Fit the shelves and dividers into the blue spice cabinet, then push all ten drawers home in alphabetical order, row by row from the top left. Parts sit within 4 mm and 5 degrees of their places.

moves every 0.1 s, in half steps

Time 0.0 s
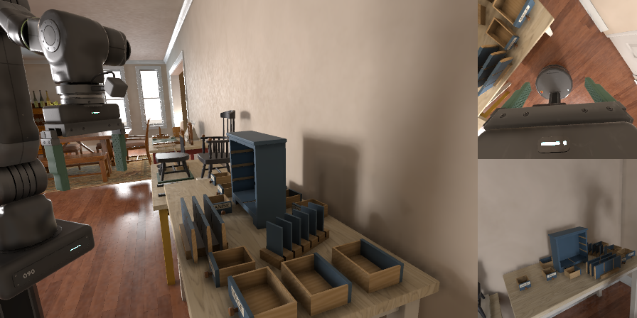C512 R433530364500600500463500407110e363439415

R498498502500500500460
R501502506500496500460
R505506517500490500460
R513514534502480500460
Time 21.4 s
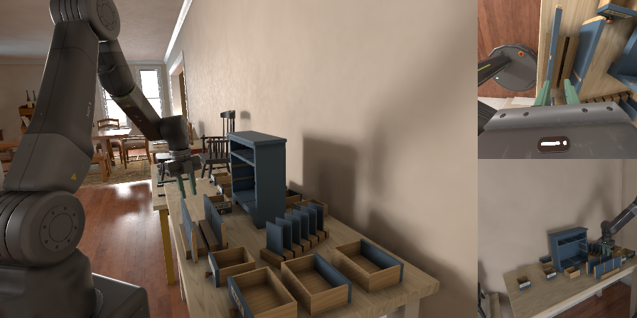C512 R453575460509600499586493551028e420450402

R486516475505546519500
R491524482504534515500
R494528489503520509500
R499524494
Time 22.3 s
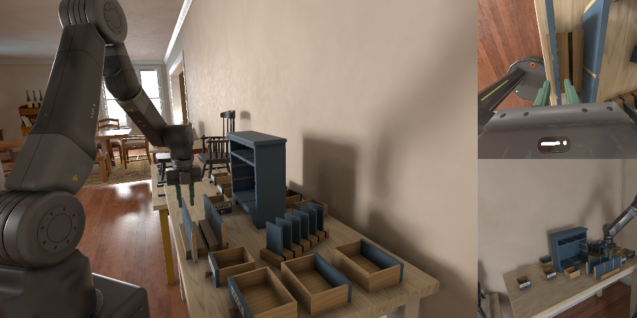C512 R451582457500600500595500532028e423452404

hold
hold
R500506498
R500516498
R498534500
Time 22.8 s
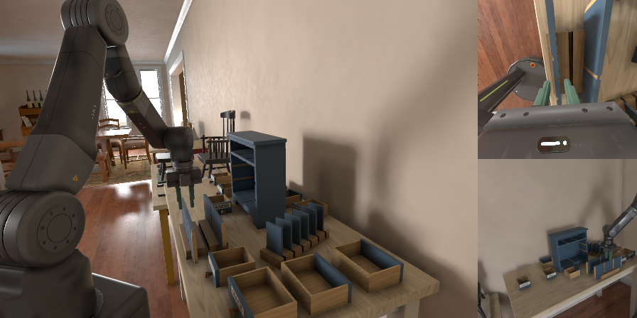C512 R451584457500600500595500532028e423453406

R496546501
R498550500
R500548498
R500536498
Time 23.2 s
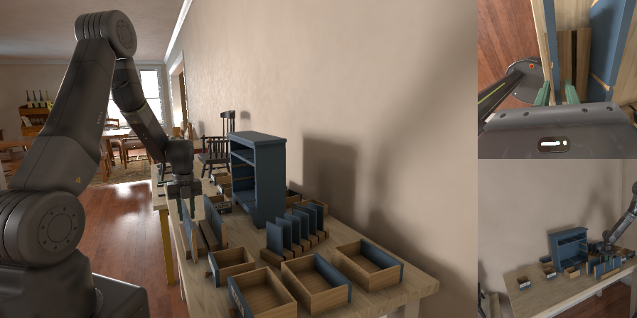C512 R451595457500600500595500532028e425458413

R500522498
hold
R500502498
hold
R500498498500500500472
hold
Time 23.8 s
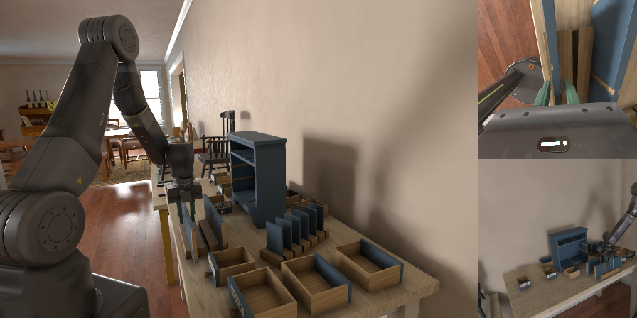C512 R450597457500600500595500532028e425460415

hold
R500500498
hold
R500500498
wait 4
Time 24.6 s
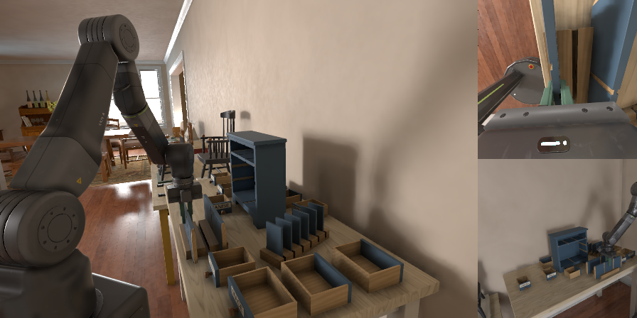C512 R451597457500600500595500532012e425459415

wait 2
R500488498
R500474498
R500454498500500500500
R500442498
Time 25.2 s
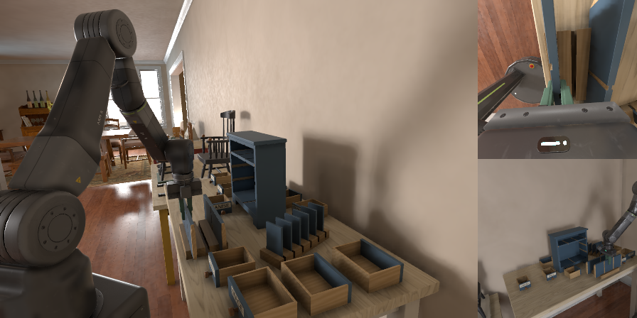C512 R451592457500600500595500532012e424457412

R497446506504510503500
R496462516507522507500
R493476529512534514500
R490480541517546521500
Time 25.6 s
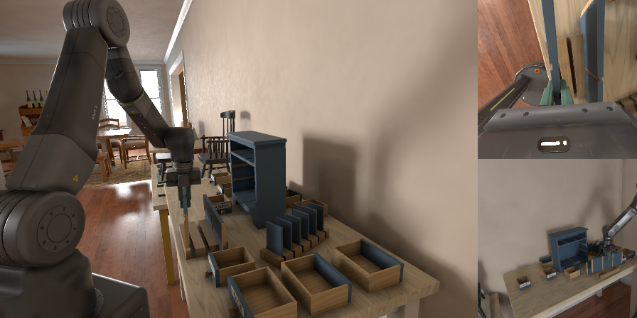C512 R450584460497600503598503522012e424453406

R486480548520554525500
R485480554522556528500
R489480555522558528500
R491482555522558530500
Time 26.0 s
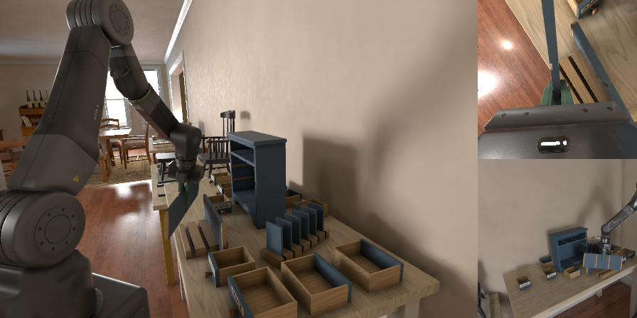C512 R446580472482595525595524479012e427453405

R494484554524558530500
R498486552522560528500
R502486549520560527500
R507488546520560525500
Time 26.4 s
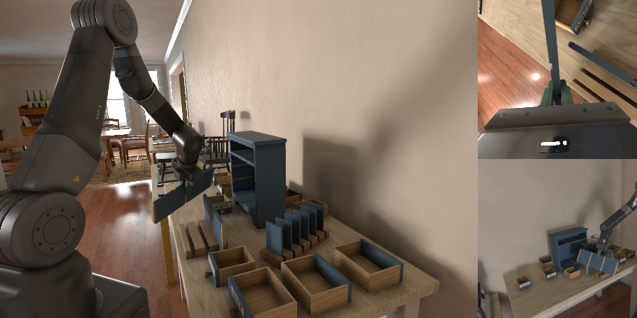C512 R446577484479585548570547447012e429453405

R512490542519562523500
R515492537517562521500
R517494533515562519500
R520498527516560515500
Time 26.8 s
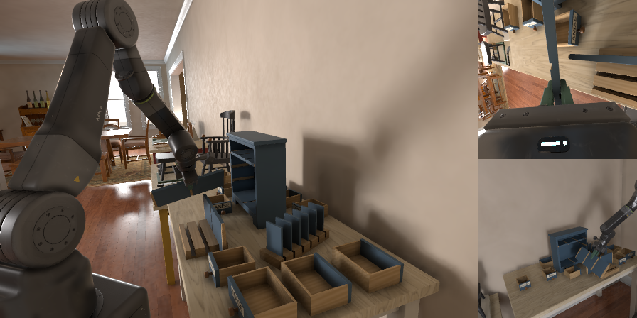C512 R449576493494575565532564430012e428454406

R521498523515554510500
R520498517513548508500
R515498510511534506500
R509498505508520501500
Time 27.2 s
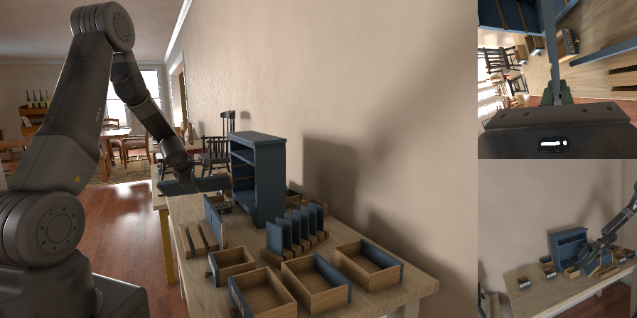C512 R453576497513569571502572430012e425455409

R508496503508514501500e508502503
R506496503506514501500e512502500
R510500500504514501500e499504508
R508500501506514501500e477508517
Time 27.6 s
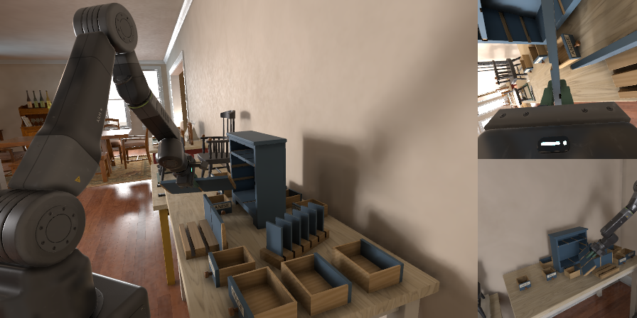C512 R454576498521567572494574433012e426456410

R511494510514522500500
R516492517522534501500
R524494516526546500500
R528492515531554497500
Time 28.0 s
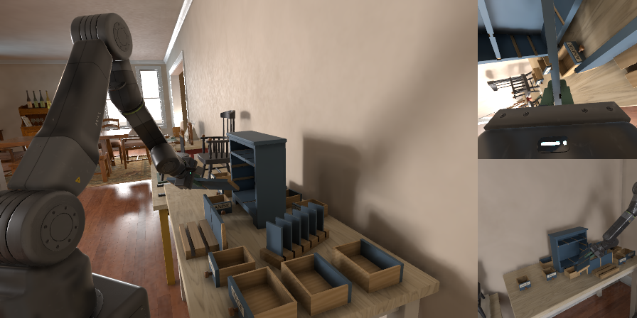C512 R458576501538557573479582447012e421459416

R535492511534556489500
R539492510533556483500
R541488508532556477500
R544486505529554470500
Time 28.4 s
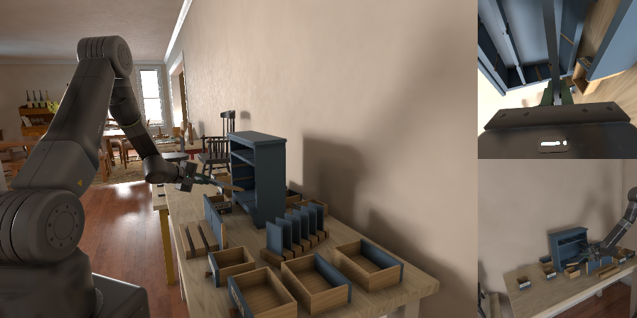C512 R466574504572534561473594479012e416469427

R540484502524548465500
R538484502518542464500
R538488504511532471500
R540492506507522479500
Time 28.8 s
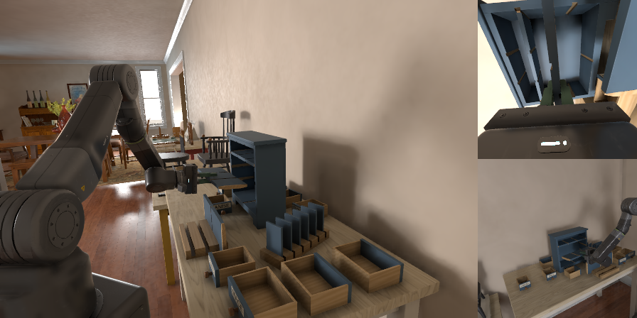C512 R474571505592508538493600498012e414483439

R534496505504512488500
R524500504
R514500500
hold
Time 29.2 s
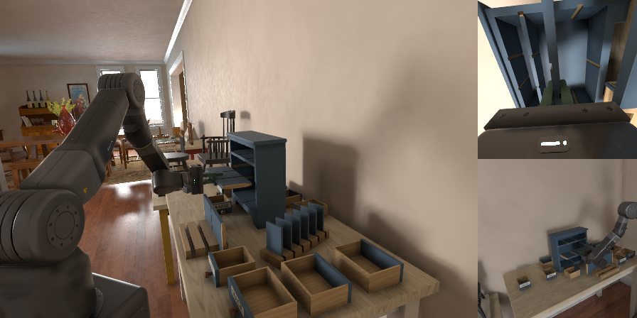C512 R479572506594502533498600500012e417487441

hold
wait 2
R504496501
R510496502500502500500
R512496502
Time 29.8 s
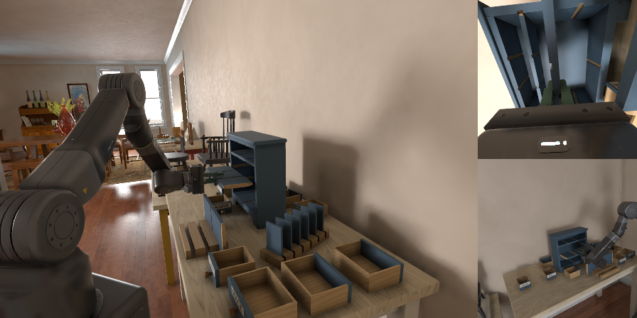C512 R480571507595503532497600499012e417487441

R514496502
R514496502500500498500
R516498502
R520498503
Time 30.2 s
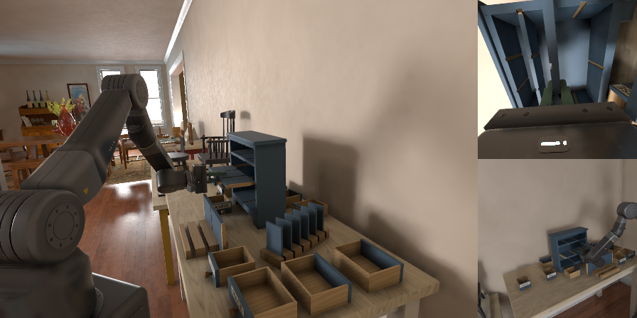C512 R483571508595502532498600499012e419488442

R524498504500500500500
R533498507
R541498512
R550500516
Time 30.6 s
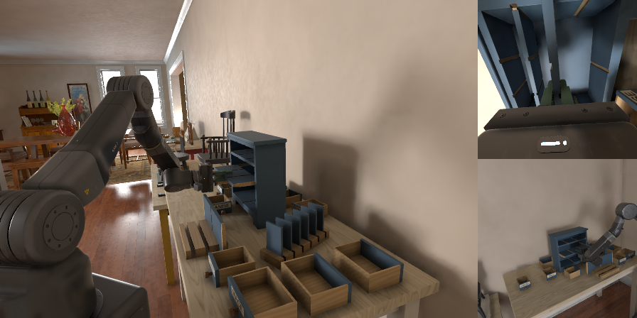C512 R490571510595502532498600499012e423490442

R554498517500500498500
R556498517
R558498517
R552498514500500498500
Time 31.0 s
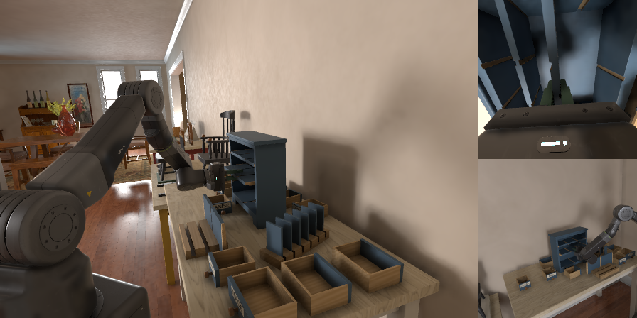C512 R501571514595501532499600499012e430493443

R545498511
R531498507
R518498503
R506498499
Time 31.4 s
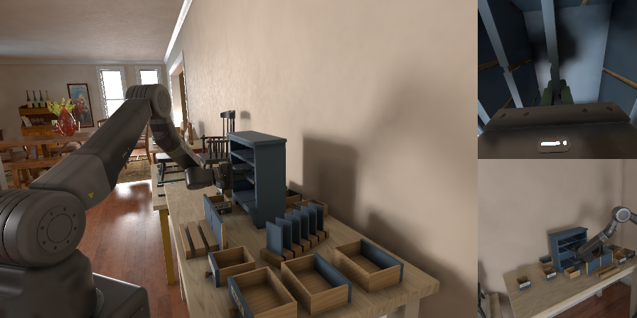C512 R508572517595501532499600499012e434496443

R502498498
hold
hold
hold
R501498496500500500516
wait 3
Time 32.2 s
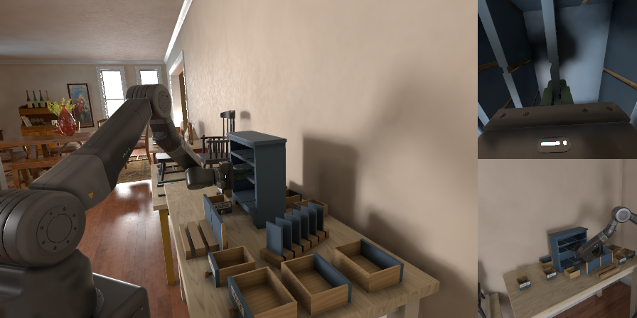C512 R509571517595501532499600499017e434496443

R500498498
hold
R495498495
R483498491
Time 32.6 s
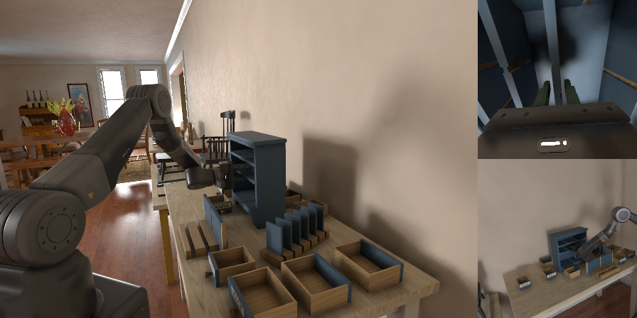C512 R508571516595501532499600499028e434495443

R466496487
R447494480
R439490478501494504500
R442486481500480510500
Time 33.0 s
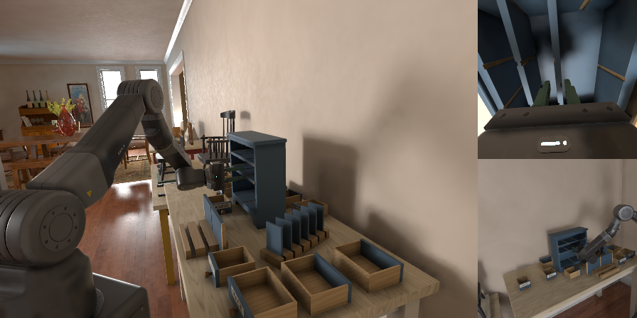C512 R500571514595501532499600499028e428491442

R454490483503466519500
R464498486506452529500
R470506487504446537500
R472510485499446542500
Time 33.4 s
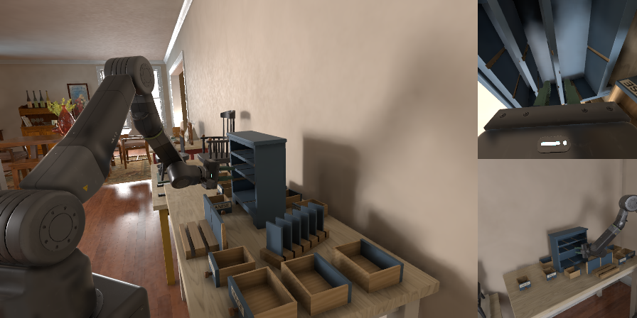C512 R489570511577517562479598499028e427477432

R471516479491450547500
R470518471484458550500
R471518465478470549500
R475516464477482545500
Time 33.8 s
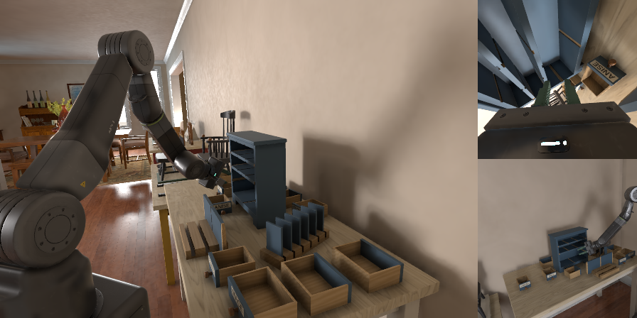C512 R483574505544546577450584478028e432465420

R481514465478492539500
R485512467479496533500
R485508469481498531500
R485506467481502529500
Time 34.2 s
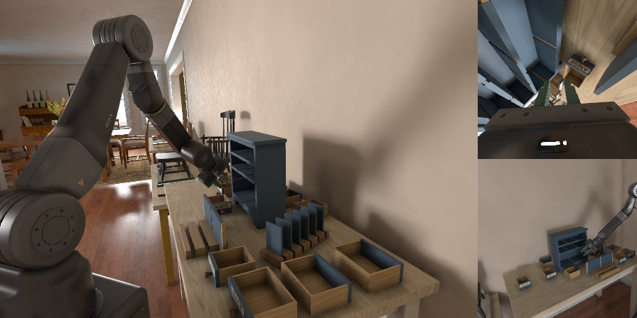C512 R479576499526567569431563464028e434460414

R485508465479502529500
R485506465475502529500
R482504459469504530500
R481504442457504528500
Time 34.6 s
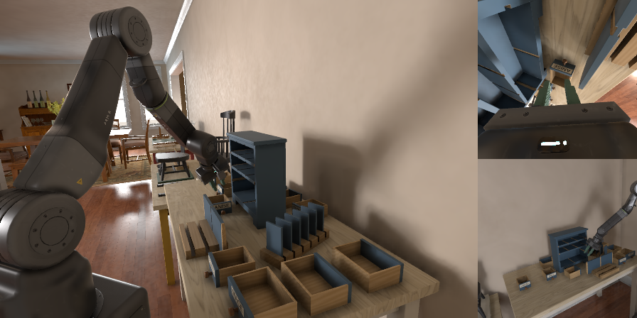C512 R476578491511583555419539456028e434458410

R483502428448508524500
R488498421438514519500
R491494418436520510500
R496490422437522500500
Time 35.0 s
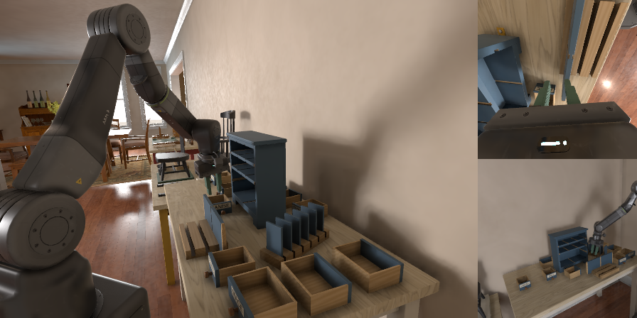C512 R473578475501599515411508455028e434457409

R498490433444520493500
R498494445453518491500
R498504459465514490500
R500514474477510492500
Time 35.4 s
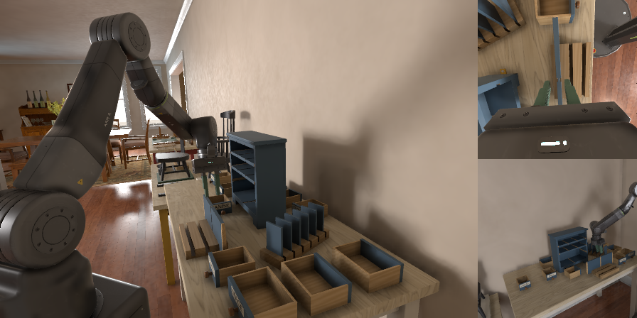C512 R473577464506598483406500465028e432460414

R500520486489504494500
R501522494
R500516500
R500508500502500502500
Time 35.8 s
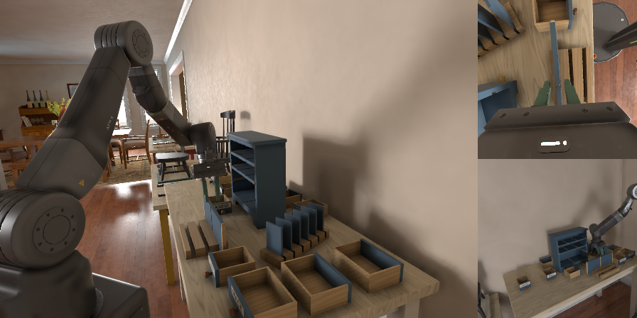C512 R473581462509596475405501468028e432463417

hold
hold
R500500498500500500500
hold
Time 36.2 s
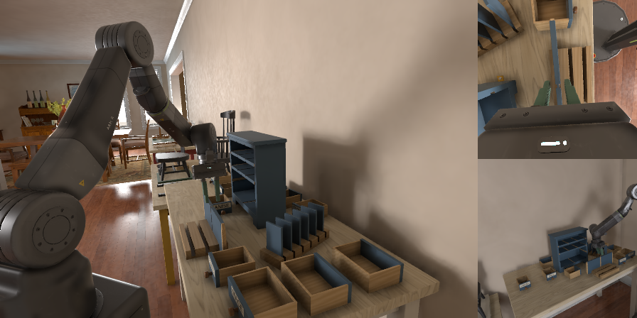C512 R473582462508597475405500468028e433463417

hold
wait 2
R500506498
R498516498
R498532500
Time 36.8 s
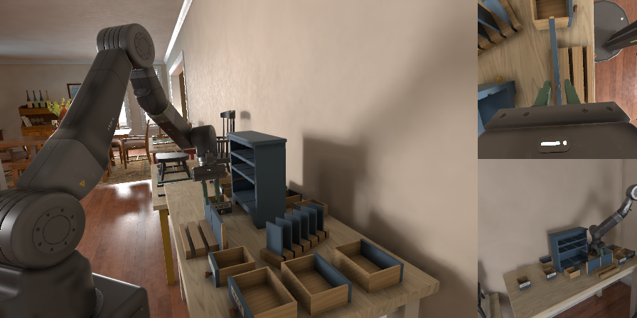C512 R473584462508597475405500468028e433464418

R498544502
R500550500
R500548498
R500536498
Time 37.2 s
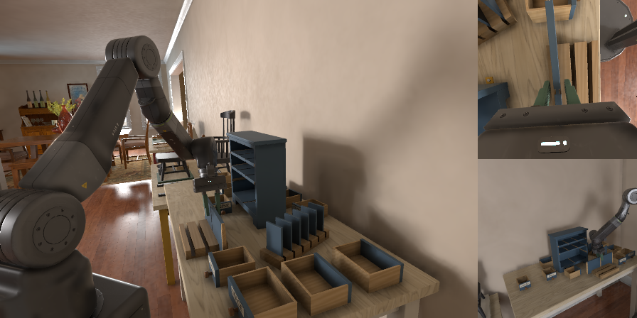C512 R472594462508597475405500468028e434469424

R500522498
hold
hold
R500498498
R500500498500498500472
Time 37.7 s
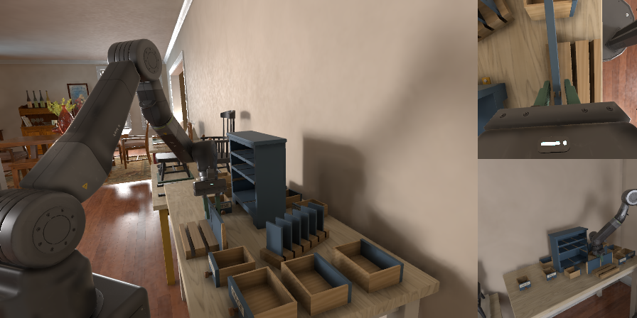C512 R472596463508597475405500468028e435471425

hold
R500498498500500500500
R500498498
hold
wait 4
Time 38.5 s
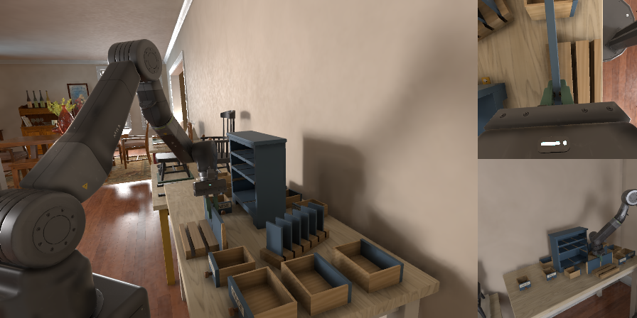C512 R473597463508597475405500468012e435471425

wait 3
R500486498
R500470498
R500448498
R500432500499498496500
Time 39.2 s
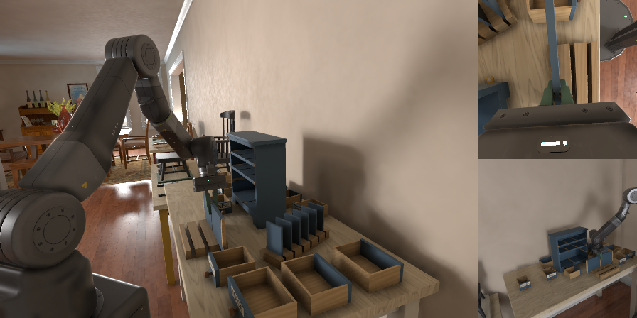C512 R473591463508597475405500468012e434468422

R505434507495492479500
R510448514490484460500
R513456518484476447500
R515456523481468442500
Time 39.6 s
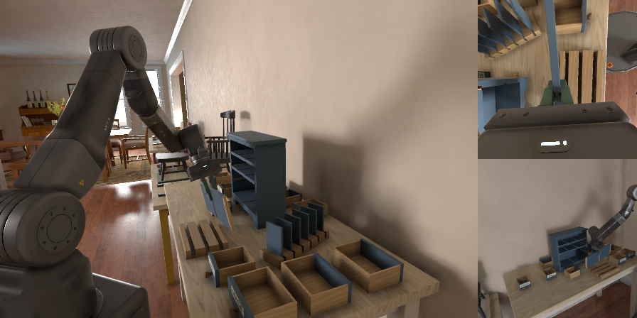C512 R474579465535589471412520457012e426464421

R514458525477464442500
R510460524472462443500
R506462523468460448500
R504464525463460452500
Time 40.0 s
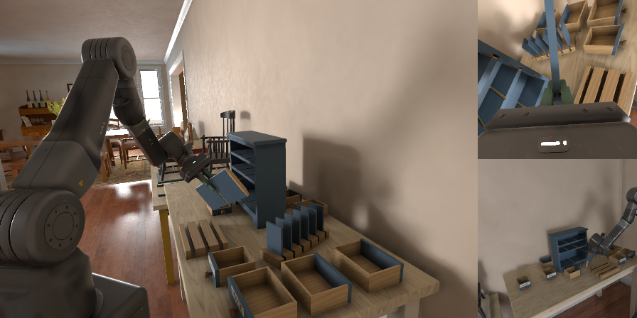C512 R477570471575560472441540429012e418469427

R502468525461462453500
R498472526456462457500
R496478528451462462500
R491482529447464465500
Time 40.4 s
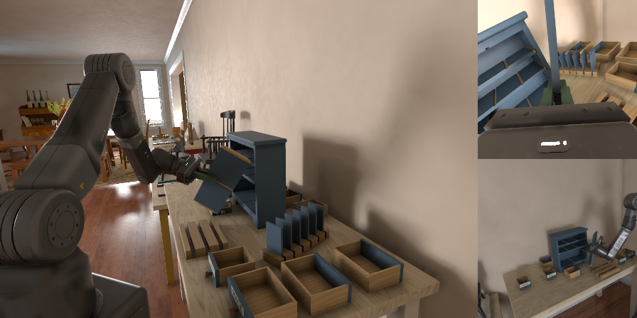C512 R476565477595525483476526406012e414477434

R489488529444468471500
R489496529441470475500
R491502529439472478500
R491508529436476480500
